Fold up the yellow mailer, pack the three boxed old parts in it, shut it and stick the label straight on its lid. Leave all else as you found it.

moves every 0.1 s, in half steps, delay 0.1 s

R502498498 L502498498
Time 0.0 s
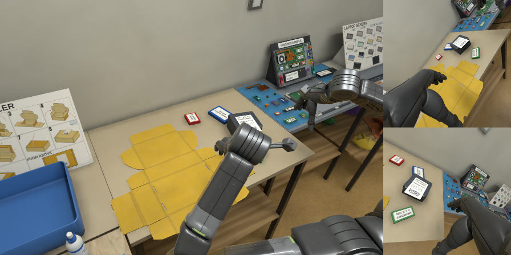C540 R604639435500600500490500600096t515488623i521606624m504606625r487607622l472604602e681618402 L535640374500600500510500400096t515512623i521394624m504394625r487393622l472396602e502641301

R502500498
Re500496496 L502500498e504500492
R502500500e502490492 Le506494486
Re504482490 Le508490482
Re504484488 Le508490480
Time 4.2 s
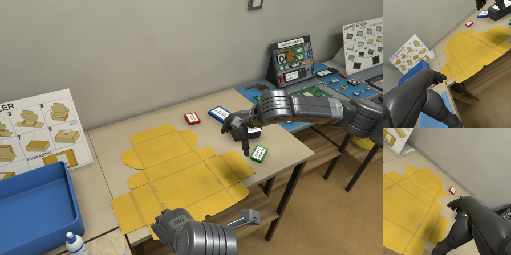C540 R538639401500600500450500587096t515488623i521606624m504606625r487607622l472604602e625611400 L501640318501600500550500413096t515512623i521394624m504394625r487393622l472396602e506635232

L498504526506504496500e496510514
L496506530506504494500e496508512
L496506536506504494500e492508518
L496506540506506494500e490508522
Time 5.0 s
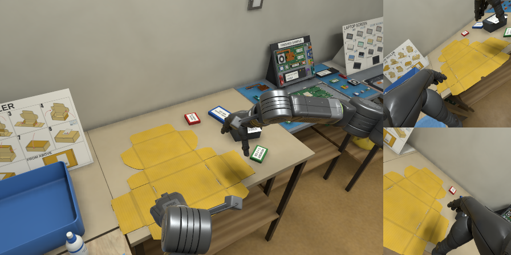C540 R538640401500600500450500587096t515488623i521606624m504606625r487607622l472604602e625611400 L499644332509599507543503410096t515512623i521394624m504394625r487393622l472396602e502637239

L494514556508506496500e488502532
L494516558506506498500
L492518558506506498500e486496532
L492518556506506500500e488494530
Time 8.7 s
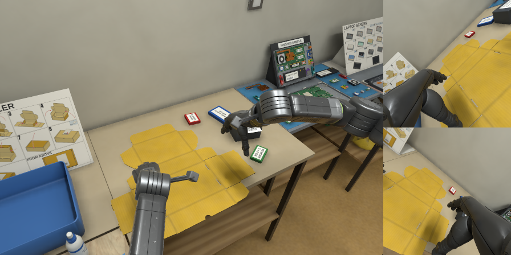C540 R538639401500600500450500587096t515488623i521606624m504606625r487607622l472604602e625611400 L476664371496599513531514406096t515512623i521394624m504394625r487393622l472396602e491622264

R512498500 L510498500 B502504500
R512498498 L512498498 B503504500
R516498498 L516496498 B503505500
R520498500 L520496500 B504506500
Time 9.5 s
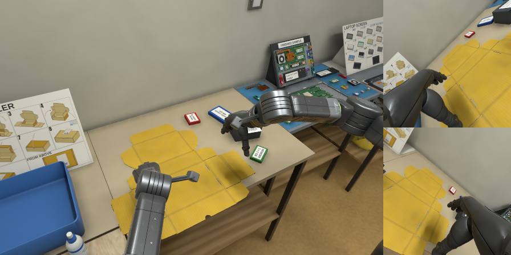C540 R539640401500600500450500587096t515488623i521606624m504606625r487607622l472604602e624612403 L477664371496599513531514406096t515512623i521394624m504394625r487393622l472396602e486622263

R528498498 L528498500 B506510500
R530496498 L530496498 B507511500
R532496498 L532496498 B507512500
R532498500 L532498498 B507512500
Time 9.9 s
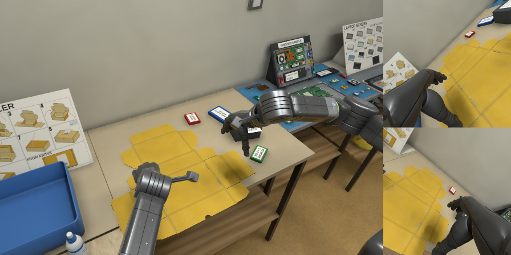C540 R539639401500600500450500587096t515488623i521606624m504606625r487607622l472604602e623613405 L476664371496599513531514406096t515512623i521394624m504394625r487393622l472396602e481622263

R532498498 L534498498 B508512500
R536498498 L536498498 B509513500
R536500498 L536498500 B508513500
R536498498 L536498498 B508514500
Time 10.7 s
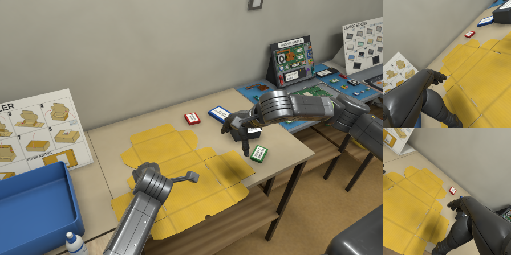C540 R538640401500600500450500587096t515488623i521606624m504606625r487607622l472604602e620615410 L476664371496599513531514406096t515512623i521394624m504394625r487393622l472396602e465624265

R538496498 L538496498 B509514500
R538498496 L538498496 B509514500
R540498498 L540498498 B509514500
R538498498 L538498498 B509514500
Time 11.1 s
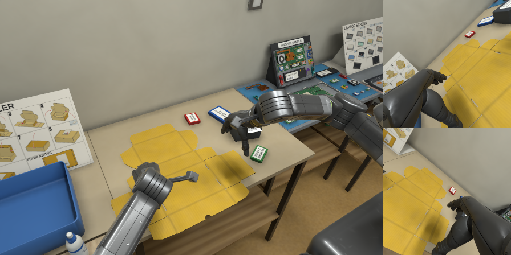C540 R539640401500600500450500587096t515488623i521606624m504606625r487607622l472604602e619615412 L476664371496599514531514406096t515512623i521394624m504394625r487393622l472396602e458625268

R536498498 L536498498 B508514500
R536498498 L536498498 B508514500
R536498498 L536496498 B508513500
R534498498 L534498498e500500516 B508512500
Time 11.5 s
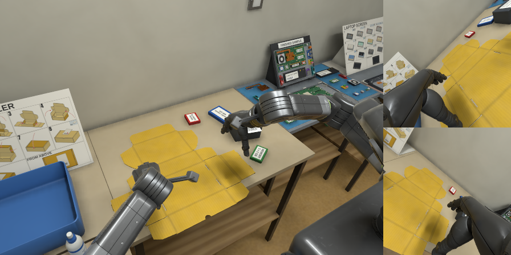C540 R538639401500600500450500587096t515488623i521606624m504606625r487607622l472604602e618616413 L476664371496599514531514406096t515512623i521394624m504394625r487393622l472396602e453626270

R534498498 L534498500 B508512500
R532498498 L532496498 B507512500
R528498498 L528498498 B507511500
R528498496 L528498498 B507511500
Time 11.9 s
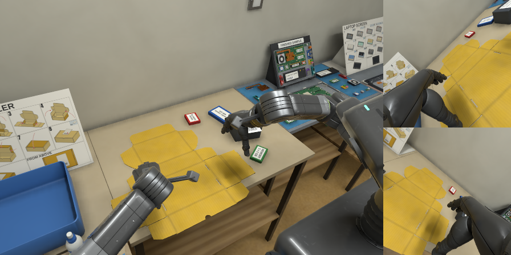C540 R538640401500600500450500587096t515488623i521606624m504606625r487607622l472604602e618617413 L476664371496599513531514406096t515512623i521394624m504394625r487393622l472396602e445627274

R528498498 L526498498 B506510500
R524498500 L524498498 B505509500
R524498498 L524496498 B505508500
R522498498 L524496500 B505507500
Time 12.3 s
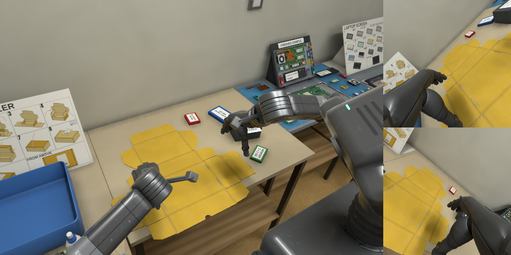C540 R538639401500600500450500587096t515488623i521606624m504606625r487607622l472604602e617617414 L476664371496599513531514406096t515512623i521394624m504394625r487393622l472396602e440628277

R518498500 L518498500 B504506500
R516498500 L516498498 B503506500
R514498498 L514498498 B503505500
R512498496 L512498498 B503504500
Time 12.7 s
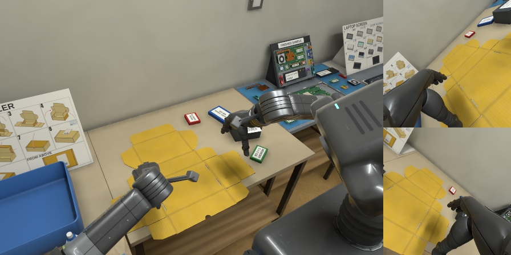C540 R538639401500600500450500587096t515488623i521606624m504606625r487607622l472604602e617617414 L476664371496599513531514406096t515512623i521394624m504394625r487393622l472396602e438629279

R510498498 L508498500 B502503500
R508498500 L506498500
hold
hold
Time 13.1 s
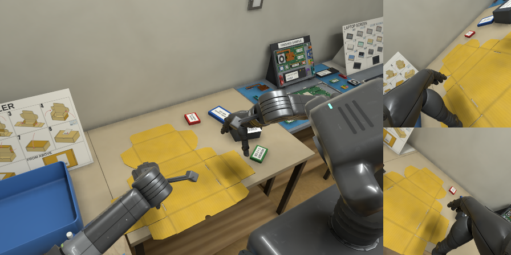C540 R538639401501600500450500587096t515488623i521606624m504606625r487607622l472604602e617617414 L476664371496599513531514406096t515512623i521394624m504394625r487393622l472396602e437629280

hold
hold
hold
Lm500503500
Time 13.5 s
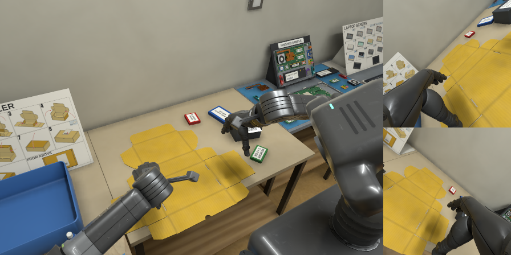C540 R539639401500600500450500587096t515488623i521606624m504606625r487607622l472604602e617617414 L476664371496599513531514406096t515512623i521394624m504394625r487393622l472396602e437629280

Li498500500m500520498r500513502l500503502
Li496500500m500547483r501546492l502524507
Li495500500m502556459r502562468l506556494
Li496500500m502541454r502551450l507562465
Lm502517466r501522455l505540454
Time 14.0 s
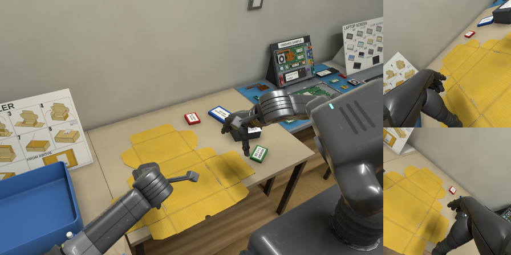C540 R539639401500600500450500587096t515488623i521606624m504606625r487607622l472604602e617617414 L476664371496599513531514406080t515512623i518394624m504439609r488437614l474422609e437629280

Lr501505476l502511463
Lm500501495r501501493l500500487
Lr501500498l501500497
Rm500497500 Lr500500498l500500498
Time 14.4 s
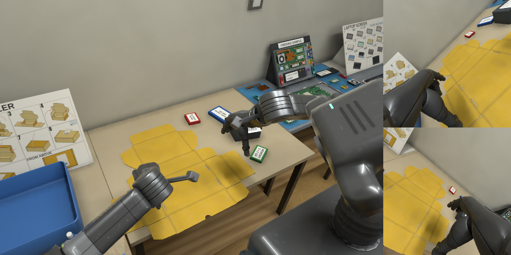C540 R539639401500600500450500587096t515488623i521606624m504606625r487607622l472604602e617617414 L476664371496599513531514406072t515512623i515395624m506457575r490460570l479462563e437629280

Ri498500500m500480498r500487501l500497502 Lr500500498l500499497
Ri496500500m500453483r500460494l502476507 Lr500500498
Ri495500500m502443459r502439468l506444494 Lr500500498
Rm502459454r503448450l507438465
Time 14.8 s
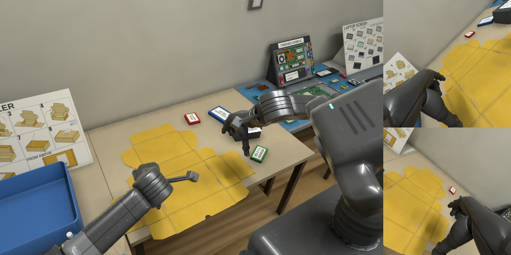C540 R539639401500600500450500587086t515488623i518605624m504572617r487580620l473590608e617617414 L476664371496599513531514406072t515512623i515395624m506457574r490460567l479461560e437629280

Ri498500500m502483466r502474452l505460454
Rr501494473l502489463
Rm500499495l500500487
Rt500501500i499499500m500500498r500500497l500501494 Lt500499500i500505501
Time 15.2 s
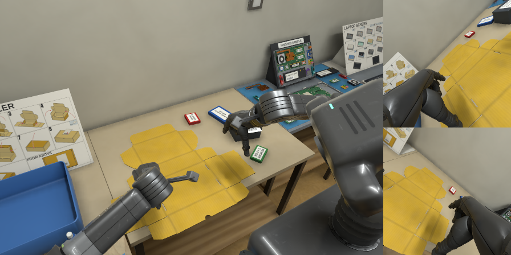C540 R539639401500600500450500587072t515488623i516605624m506544575r490540567l479538562e617617414 L476664371496599513531514406072t515512623i515395624m506457574r490460566l479461560e437629280

R496512500500490500500t500506501i499493501e512500500 L506508498502500502500t500494502i500511502
R484530504500476500500t500512501i500489501e518508498 L512522496506498502500t500489501i500516498
R478544506500468500500t500514500i500486499e520520496 L520534494508498502500t500486501i500514495
R476546506500466502500t500513496i500487492 L522534494508498504500t500488498i500512488
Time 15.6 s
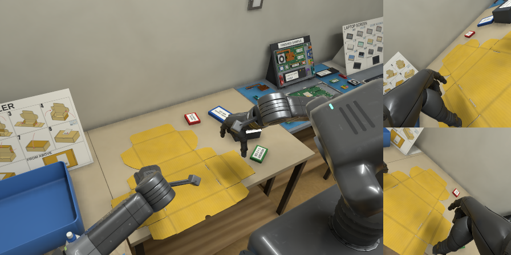C540 R536645401501600500439501579055t515499624i515594625m506544574r490540566l478539560e620619413 L478668371495598517532517407053t515502625i515412623m506457574r490460566l479461560e438632279

R476546506500466502500t500512489i500487486 L522532492508498504500t500491494i500505493
R474546506500466502500t500507492i500495493 L524530492510498502500t500490487i500504492
R474548506500466500500t499502495i500497493 L526530490510498502500t500496494
R476546506500466500500t500503496i500500499 L528528488508498504500t500497493
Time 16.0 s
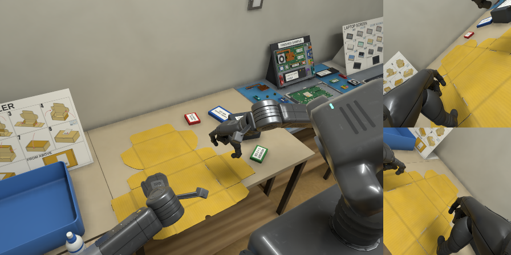C540 R531654403501600500423501564038t515510615i515582614m506544574r490540566l478539560e622624412 L482674370493597522532523408038t516490616i516418614m506457574r490460566l479461560e439636279

R476544506500466502500t500506498i501494498m500500499r500500499l501500499 L530526486508498504500t500497499i500503499
R476546506500466502500t500503495i500500499m501500500r501500500l501500500 L532524486508498504500t500499498i500500499
R474548504500466502500t500504500i500495499m500500499r500500499l501500499 L532522484508498504500t500498500i500502500
R474546504500466502500t500497500i500502499 L534520484508498504500t500495499i500505499m500500498r500499498l500500498
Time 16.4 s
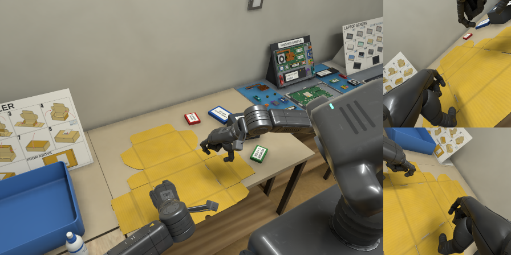C540 R525664404501600500410501543033t515514612i516579612m506544574r490540566l479539559e623629411 L488679368490596527533529410035t516488613i516420611m506457574r490460566l479461560e441643279

R474546506502466502500t500498499m500500501r500500501l500500501 L534520484510498502500t500499497i500499500m501500500r500499500l501500500
R474546506502466500500t500498498i500503500r500500501l500500501 L534518484510498502500
R474546506500466500500m500500501 L534516482508498504500m500500501r500500501l500500501e516530506
R474546506500466502500 L536516480508498504500
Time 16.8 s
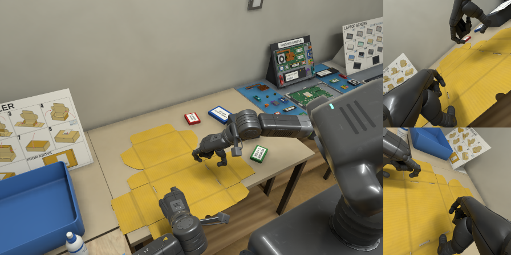C540 R519673406501600500402500520035t515513611i516580611m506544574r490540566l479539560e621634410 L495684365487593533534536413033t516486611i516420611m507457574r490459566l479461559e445650279

R476546506500466502500e480510498 L536514482508498504500
R476544504500466502500 L536512482508498502500
R476542506500470500500 L532510482508498502500
R480544504500474500500 L528508484506498502500
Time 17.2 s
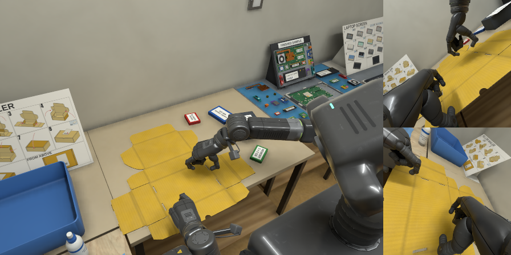C540 R513685407500600499400500494035t515513611i515581611m506544574r490540566l479539560e615637410 L502687361484591539534542416034t516487610i516419611m506457574r490459566l478461560e450658280

R488542502502482500500 L520504490504498502500
R496540500
R500528500
hold
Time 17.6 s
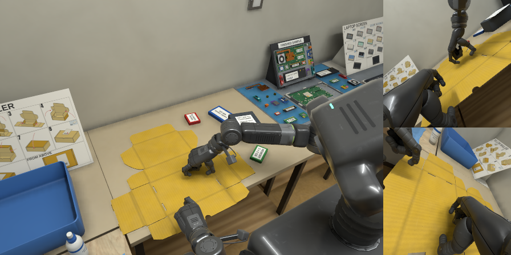C540 R512692408500600500401500486035t515513611i515581611m506544574r490540566l479539560e612640409 L505688360483590541535544417034t516487610i516419611m506457574r490459566l478461560e452661281

L500498498
hold
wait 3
R502496498 L500500498
hold
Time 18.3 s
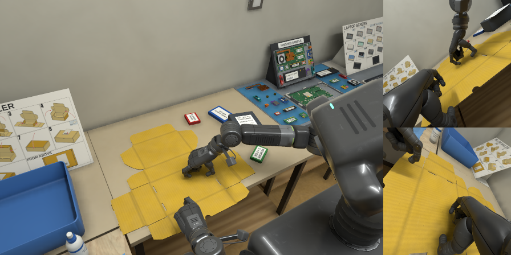C540 R512693407500600500401500486035t515513611i515581611m506544574r490540566l479539560e612641408 L504688360483590540534544417034t516487610i516419611m506457574r490459566l478461560e452661280

R502496498
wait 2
R502498500
R502502500
R502508500
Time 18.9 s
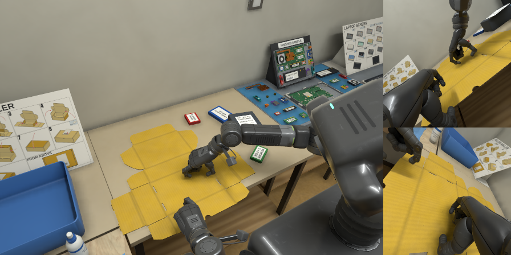C540 R512693407500600500401500486035t515513611i515581611m506544574r490540566l479539560e612641408 L504688360483590540534544417034t516487610i516419611m506457574r490459566l478461560e452661280

R502512498
R500512498
R500512498
R502518498
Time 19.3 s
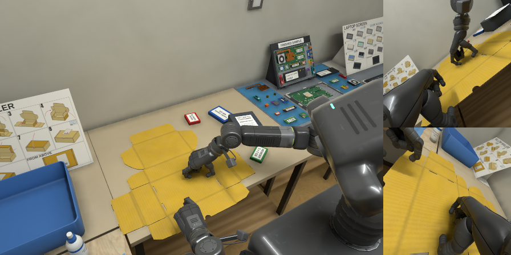C540 R512694407500600500401500486035t515512610i515580611m506544574r490540566l479539560e612642408 L504688360483590540534544417034t516487610i516419611m506457574r490459566l478461560e452661280

R502520498
hold
hold
Rt500501501i499501501 L498522504
R502524498 L498542504e502504494
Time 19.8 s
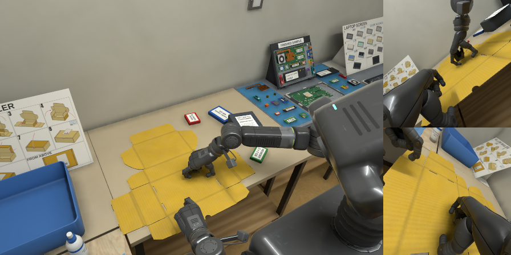C540 R512695407500600501401500486035t515512610i515580611m506544574r490540566l479539560e612642408 L505688359483590541534544417034t516487610i516419611m506457574r490459566l478461560e452661280

R502528498 L498544504
R502530500 L496530506
R502532500t500501502 L492516516
R502534500i499502502 L484506526
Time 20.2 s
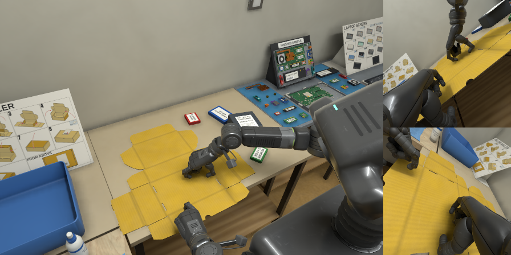C540 R512695407499600501401499486035t515512609i515580610m506544574r490540566l479539560e612642408 L505695360483590541534544417034t516487610i516419611m506457574r490459566l478461560e453662279

R502536500 L480500534
L480498534
Rt500502503 L486490522
Ri499502503 L494480508
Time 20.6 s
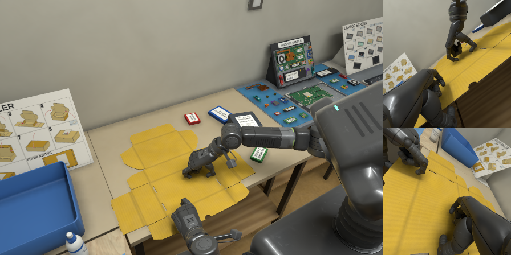C540 R512695407499600501401499486035t515512609i515580610m506544574r490540566l479539560e612642408 L501696365483590541534544417034t516487610i516419611m506457574r490459566l478461560e452661281

Ri499503503 L496470504498500500500
L494464508494500498500t499500500e490484518
Rt500503503 L488454520486500494500e484472534
Ri499504503 L480446532478500490500t499499499e480462546
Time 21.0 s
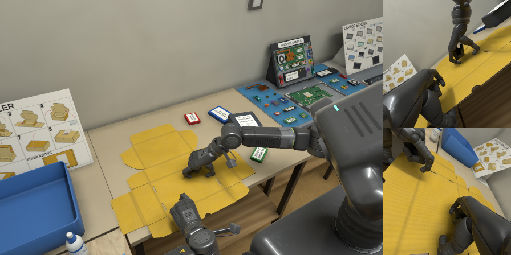C540 R511695407499600501401499486035t515512609i515580611m506544574r490540566l479539560e612642408 L500690367484591538535541416036t516489611i516419611m506457574r490459566l478461560e450657284

Ri499504503 L476450544474500488500e482458552
Rt499504504 L472460552472500490500t500497498
Ri499505503 L468472560476500490500
L466486564480500492500
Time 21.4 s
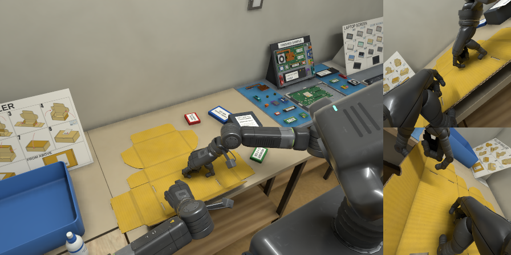C540 R511695408499600501401499486035t516512610i515580611m506544574r490540566l479539560e612642408 L496683373490597524537526411036t515489611i516419611m506457574r490459566l478461560e447651292

Rt499504503 L464502562486500494500t500496498
L466514560492500496500
L470524552
L476526540
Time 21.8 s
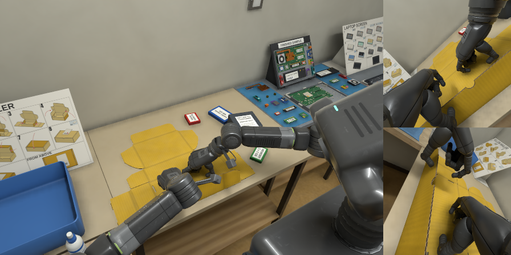C540 R511694408499600501401499486035t515513610i515580611m506544574r490540566l479539560e612642408 L490682384494599513538514408035t515488610i516419611m506457574r490459566l478461560e447648298

Ri499505502 L488512516e500496504
Rt499504502 L502492492
Ri500505502 L512470474t499498500
L520456462t499501504i500498503
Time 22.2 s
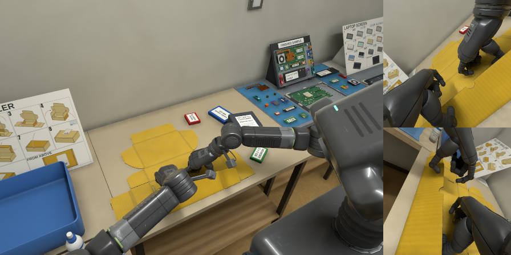C540 R511694408499600501401499486035t515513610i515581611m506544574r490540566l479539560e612642408 L489683387495599513538514408033t515486609i516419611m506457574r490459566l478461560e447647300

R504538498 L518450456500504500500t498506512i499492512
L510456454500510500500t498510515i499490514
L492470454500520500500t498506511
L480486452502528500500t502503504i501497503
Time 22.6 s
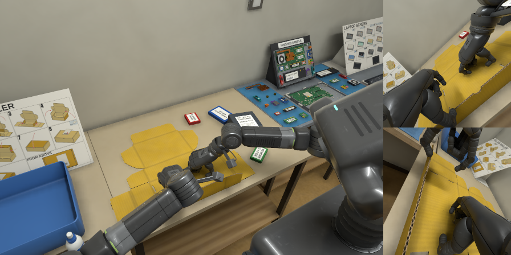C540 R511695408499600501401499486035t516513610i515581611m506544574r490540566l479539560e612642408 L493674378495599514535515407043t514492620i514411622m506457574r490459566l478461560e445644297

L474494450504532500500t503502501
L474498452504534500500t503504500
L472502452504534500500
Rt498504502 L474506454504534500500t499502500
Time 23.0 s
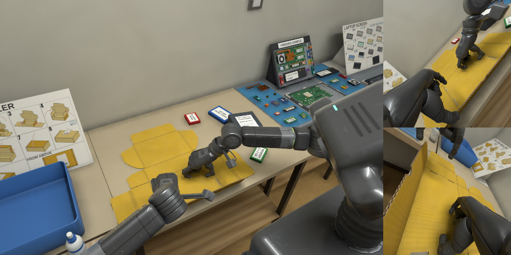C540 R511695408499600501401499486035t515513610i515581611m506544574r490540566l479539560e612642408 L488671367498598518511518402050t516497625i515408625m506457574r490459566l478461560e438635272

L476518460502534500500
L480526468502532500500
L486522484502520498500
L494510496502508498500
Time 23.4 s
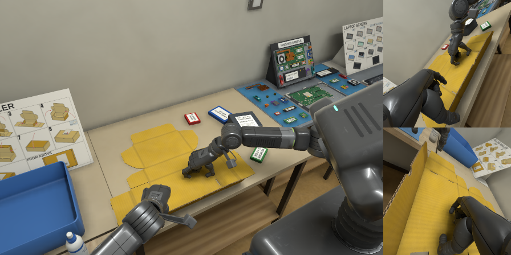C540 R511695408499600501401499487035t515513610i515581611m506544574r490540566l479539560e612642408 L484674359501598520490520403051t515499625i515408625m506457574r490459566l478461560e438628260

hold
hold
Ri500505502
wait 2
L496502508
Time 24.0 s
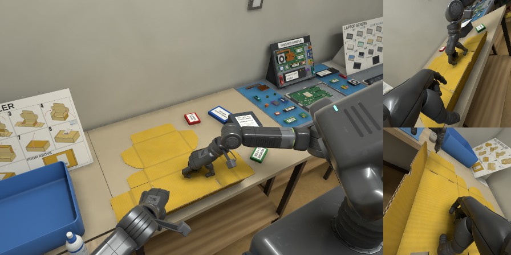C540 R511695408499600501401499487035t515513610i515581611m506544574r490540566l479539560e612642408 L484675358503598521487521403051t515498625i515408625m506457574r490459566l478461560e439627257

hold
hold
hold
L486528516504502500500
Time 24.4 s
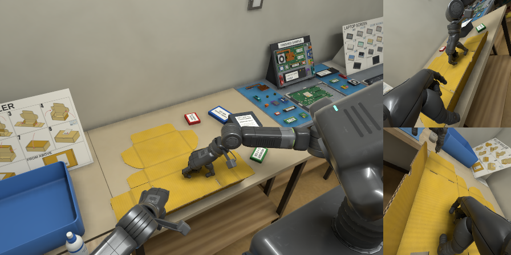C540 R511695408499600501401499487035t515513609i515581611m506544574r490540566l479539560e612642408 L484676358503598521487521403051t515498625i515408625m506457574r490459566l478461560e439627258

Rt498503502 L474554528508504498500
L466554534508502498500
L466530536508500498500e500508512
Ri500505503 L466502546504498500500
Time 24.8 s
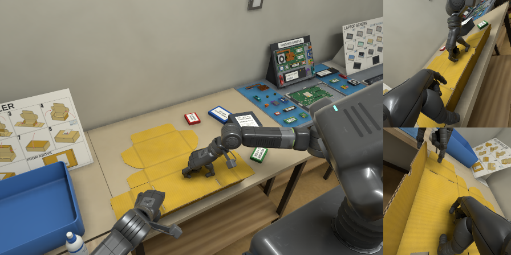C540 R511695408499600501401499487035t515513609i515581611m506544574r490540566l479539560e612642408 L479684363504597526486526405051t515498625i515408625m506457574r490459566l478461560e439630259

L470484556500496500500
L482476564496494500500
L496476568494492500500
R504538498 L512480568494492502500
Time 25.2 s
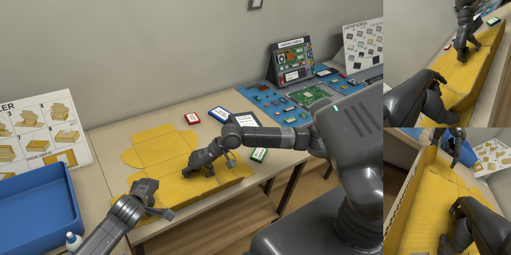C540 R511695408499600501401499487035t515513609i515581611m506544574r490540566l479539560e612642408 L474680376503597525489525404053t515500625i515408625m506457574r490459566l478461560e438633270

L526486564496494502500
L542492554496494500500t500498499
L554498544496492500500
L562506528496492500500e516526562
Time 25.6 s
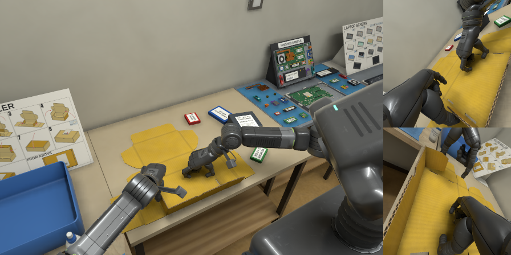C540 R511695408499600501401499487035t515513609i515581611m506544574r490540566l479539560e612642408 L480678386502597522493522403053t514500624i515408625m506457574r490459566l478461560e439637281

L560512514496492500500t501498500
Ri500505504 L532508506496494500500
L498496502
L460472500t502499501
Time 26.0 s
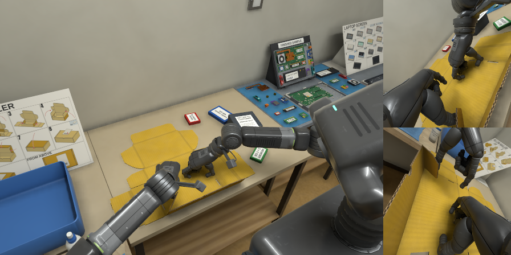C540 R511695408498600501401498487034t515513609i515580611m506544574r490540566l479539560e612643408 L489679388500598520498520402051t514498624i515408625m506457574r490459566l478461560e442641291

Rt498503502 L440450500498500500500t501498500i499503498
R504538498498498496500i500506503 L446436508496504500500t501494494i500509489
Ri500507503 L464438518494512500500t500494493i500508491
L472462528490520500500t500496493i500504492
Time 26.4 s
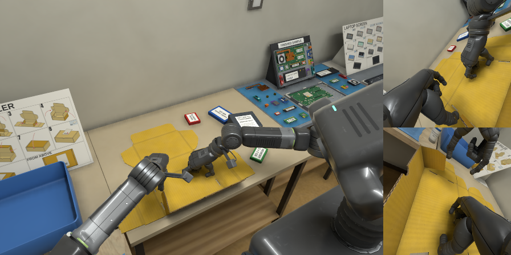C540 R511695408498600501401498486034t515513609i515580611m506544574r490540566l479539560e613643408 L480669389501598518496518402043t516493622i515415620m506457574r490459566l478461560e439635288

L470488536486526500500t500497493i500502494
L466506536486530500500t500495497i500503499
L466514534486532500500t500487497i501511498m500500498r500500498l501500498
L464518528490532502500t500497498i500501500m500499500r500501500l501500500
